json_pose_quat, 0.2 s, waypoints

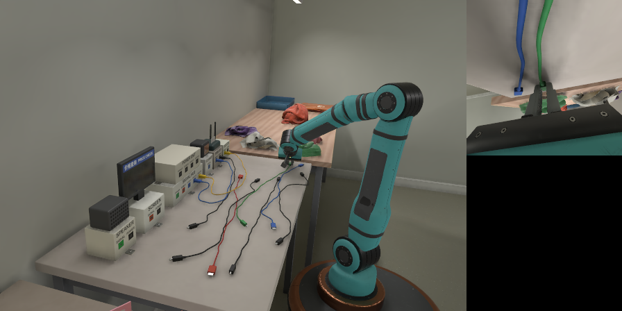R 517 -304 18, 27 -66 -71, 93 38 0, 10. Camera -219 1263 602, 54 -78 -31, -81 -58 4
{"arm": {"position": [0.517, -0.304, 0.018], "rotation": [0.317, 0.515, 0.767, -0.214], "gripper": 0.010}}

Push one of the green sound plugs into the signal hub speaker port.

{"arm": {"position": [0.516, -0.298, 0.074], "rotation": [0.318, 0.515, 0.767, -0.212], "gripper": 0.000}}
